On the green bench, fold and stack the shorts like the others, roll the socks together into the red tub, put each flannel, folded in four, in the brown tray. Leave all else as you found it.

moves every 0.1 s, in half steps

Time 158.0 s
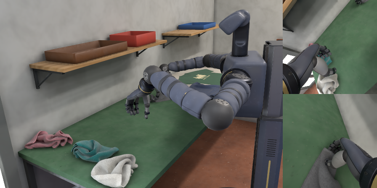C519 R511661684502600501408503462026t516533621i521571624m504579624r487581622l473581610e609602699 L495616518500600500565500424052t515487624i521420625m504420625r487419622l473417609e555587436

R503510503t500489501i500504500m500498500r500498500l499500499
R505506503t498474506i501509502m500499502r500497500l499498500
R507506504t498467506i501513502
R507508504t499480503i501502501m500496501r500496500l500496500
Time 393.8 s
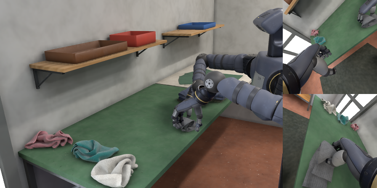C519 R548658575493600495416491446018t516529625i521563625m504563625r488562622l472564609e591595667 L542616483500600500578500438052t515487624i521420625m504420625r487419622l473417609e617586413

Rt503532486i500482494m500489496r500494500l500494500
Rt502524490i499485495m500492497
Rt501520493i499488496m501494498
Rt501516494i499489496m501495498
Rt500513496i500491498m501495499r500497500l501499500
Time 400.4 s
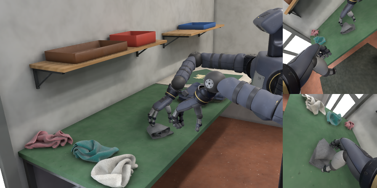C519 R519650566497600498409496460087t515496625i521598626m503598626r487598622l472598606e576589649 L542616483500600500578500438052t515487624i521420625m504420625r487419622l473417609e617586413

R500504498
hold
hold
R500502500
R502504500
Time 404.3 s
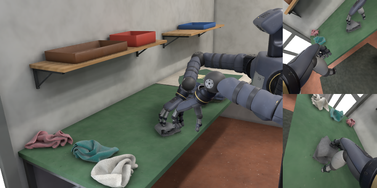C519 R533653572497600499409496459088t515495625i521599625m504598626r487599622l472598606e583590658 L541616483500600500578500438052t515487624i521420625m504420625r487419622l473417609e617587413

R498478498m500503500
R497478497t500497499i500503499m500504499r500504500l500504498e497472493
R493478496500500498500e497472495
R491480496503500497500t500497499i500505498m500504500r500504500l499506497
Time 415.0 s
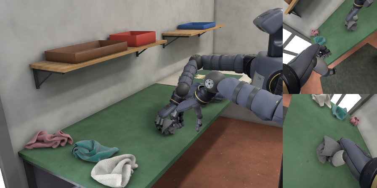C519 R526661569500600500409500458011t517544617i520569624m504571623r487576622l472577609e578594652 L542616482500600500578500438052t515487624i521420625m504420625r487419622l473417609e617586413

Rt501507499i500487498m500493500r500491500l500491500
R500506500t500502501i500490499r500492500l500493500
Rt499501501i500493499m500497500
Rt499497501i500497499m500499500r500499500l501500500
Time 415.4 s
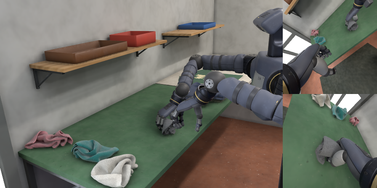C519 R526661569499600500409499458013t516538621i520566625m504566624r487566622l472567609e578593652 L542616482500600500578500438052t515487624i521420625m504420625r487419622l473417609e617586413

Rt499490502i500502500m500503501r500504500l501504500
R500506500t499486502i501504501m500504501r500505500l500506500
Rt499487502i501505501m500504501
Rt499489502
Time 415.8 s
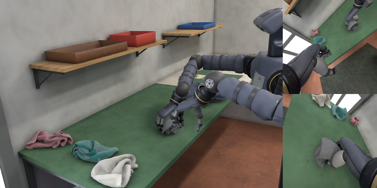C519 R526661569500600500409500458027t515526624i521568625m504569625r487570622l472572609e578593652 L542616483500600500578500438052t515487624i521420625m504420625r487419622l473417609e617586413

Rt500500501i500502501m500501501r500495499l500495500
R500506500t501512498i499494499m500497499
Rt502525493i499487497m500493498
R500506500t503531489i499483495m500491497r500498500l500497500
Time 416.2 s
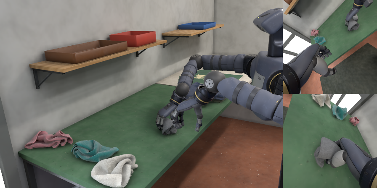C519 R526661569500600500409500458018t516534623i521566624m504568624r487566621l472568609e578593652 L542616482500600500578500438052t515487624i521420625m504420625r487419622l473417609e617586413

Rt504531485i500482494m500490497r500497500l500497500
Ri500483494
Rt504528484i499480493m501491497r500497500l500498500
Rt504529484i499479493m501490497r500497500l500498500
Rt504530483i499478492m501489497r500497500
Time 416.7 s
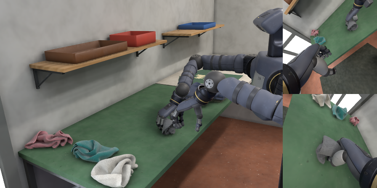C519 R526661569500600500409500458008t516541621i521564624m504564624r487563622l472564609e578593652 L542616482500600500578500438052t515487624i521420625m504420625r487419622l473417609e617586413

R500506500r500496500l500498500
Rt504530483i499478492m500489496l501498500
Rt504528485i499479493m500490496r501496499l501498500
Rt503526487i499480494m500491497
R500506500t503524488i500482494l500498500
Rt503523490i500483495r500497500
Rt502520491i500484495m500492497
Rt502519493i499486496m500493498r500497500
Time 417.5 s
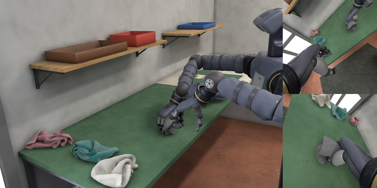C519 R526661569500600500409500458009t516539622i521563625m504562625r487560623l473560609e578593652 L542616482500600500578500438052t515487624i521420625m504420625r487419622l473417609e617586413

Rt501517493i499487496m500494498r500497499
Rt501516494i499488496
R500506500t501515494m501495498r500497499l500499500
Rt501514495i500489497
Rt501513495
Rt501513496i500490498m500496499
R500494500t502522490i500485495m500493497
R500476500500502498500t503531484i499480492m500491496
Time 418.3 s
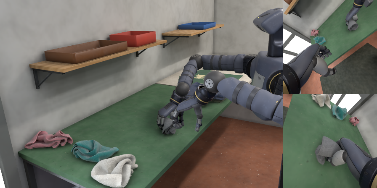C519 R526660569500600500409500458008t516538623i521562625m504561625r487559622l472559609e578593652 L541616483500600500578500438052t515487624i521420625m504420625r487419622l473417609e617586413

R500456500t505537479i499477490m500489495
R502450502500502500500t505537478i499477490
R503450507500506502500m501489495
R503452513499512504500i497476490m501488495l500499500
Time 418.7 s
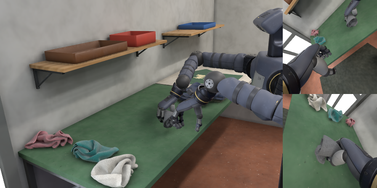C519 R526649570499600500408499462006t518540622i527561625m504561624r487559622l472559609e579588654 L542616482500600500578500438052t515487624i521420625m504420625r487419622l473417609e617586413

R503452521499516506500i494477490r501497499e516466520
R507450534499518506500
R510450545499518506500t504536479l500499500
R513450554498520508500t503535480i492479491r500496499
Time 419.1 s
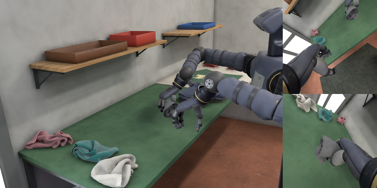C519 R528638578495600499404494474006t517539622i528560625m504561625r488559622l472558609e584583659 L541616482500600500578500438052t515487624i521420625m504420625r487419622l473417609e617586413

R513448562498520508500t503535481i492480492m501488496
R512448566498520508500t504534482i493480492m501489496
R512448564498520508500t505533482e550476540
R513450560500520508500t505532483l500499500e548472533
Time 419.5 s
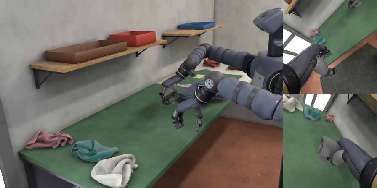C519 R530626592488599498401488489006t515540622i524561625m504561625r487559622l472558609e594579668 L542616483500600500578500438052t515487624i521420625m504420625r487419622l473417609e617586413

R514452556500520508500t504530484i496480492
R513456552501520506500t504529486
R512458548501518506500t505528486i497481493m500490496
R510462545501516506500
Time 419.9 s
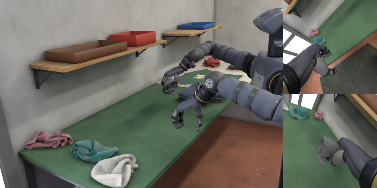C519 R533617602483599500401483501006t514540623i522561625m504561625r487559622l472557609e603577674 L542616483500600500578500438052t515487624i521420625m504420625r487419622l473417609e617586413

R511466543501516506500t505527487
R511468541501514506500i498482493
R510470539501514504500
R510472539501514504500t505526488
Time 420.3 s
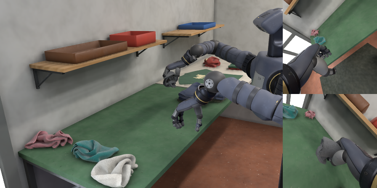C519 R535609613478598503403478513006t513539623i522561625m504561625r487559622l472557609e610576678 L542616483500600500578500438052t515487624i521420625m504420625r487419622l473417609e617586413

R506478528501510504500i498483494
hold
R500500502r500496499
hold
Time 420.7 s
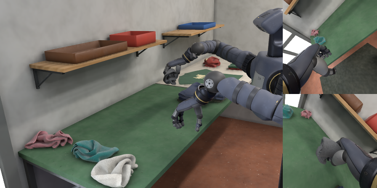C519 R536607616477597504404477516006t513539623i521561625m504560625r487558622l472557609e612576679 L541616483500600500578500438052t515487624i521420625m504420625r487419622l473417609e617586413

Rm501491497
Rt505525489
hold
Ri499484494
Rt505524489r501496499
Rt505524490m500492497
Ri499485495
hold
Rt505523490l500499500
Rt505523491
R500498498t505522491i498486495e500486498 L500498500
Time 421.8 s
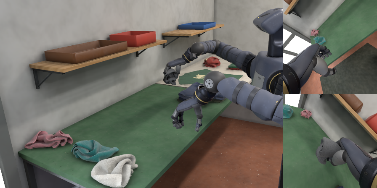C519 R536607616477597504404477516007t513538623i522560626m504560626r487557623l472556609e612576679 L541616483500600500578500438052t515487624i521420625m504420625r487419622l473417609e617586413

R500490498e500478498 L500490500e498484502
R500480498t504521492m500493497e500472498 L500480498e498476500
R500472500i499487495e500466500 L500474498e498468500
R498464500t504520492e500458500 L498466498e498460500
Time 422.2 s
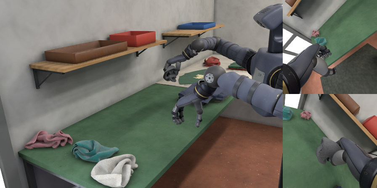C519 R536601616477597504404477516007t513538624i521560625m503559625r487557623l472556609e613571679 L542610483500600500578500438052t515487624i521420625m504420625r487419622l473417609e617582413

R498458500e498452500 L500458500e498454502
R500452498i500488496e498450498 L500452500e498452502
R500446498t504521492i500487496e498450498 L500448500e496452501
R500450498e498452498 L498452498e496454501
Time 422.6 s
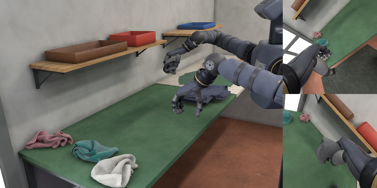C519 R536590616477597504404477516007t513538624i522560626m503559625r487557623l472556609e613561679 L542599483500600500578500438052t515487624i521420625m504420625r487419622l473417609e616572413

R500456500e500452498 L498458498e498456502
R498464500e500456500 L498464498e498458500
R498460500e500454500 L500460500e498456502
R500460498e500454500 L500460500e498454500
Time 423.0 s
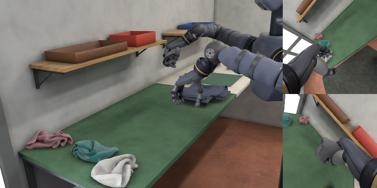C519 R536581616477597504404477516007t513538624i522560626m503559625r487557623l472556609e613552679 L542590483500600500578500438052t515487624i521420625m504420625r487419622l473417609e616563413

R500460498t504520493i498488496e500452500 L500460500e498454500
R500458500m501494498e500452500 L500458498e498452500
R498456500t504519493i499488496e500450498 L498458498e498452500
R498460498e500454498 L498460498e498454500
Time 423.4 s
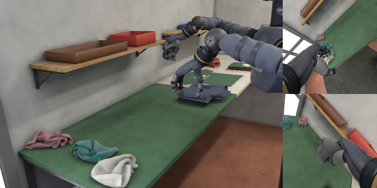C519 R536571616477597504404477516007t513538624i521560626m504559626r487557623l472556609e613542679 L542581483500600500578500438052t515487624i521420625m504420625r487419622l473417609e616554413

R500466498r500497499e498460500 L500466500e498462502
R500462498t504518493i499489496l500499500e500458500 L500464500e498460502
R500462500t503517494e500456500 L500464498e498458502
R498460500r501497499e500454500 L498458498e498456502
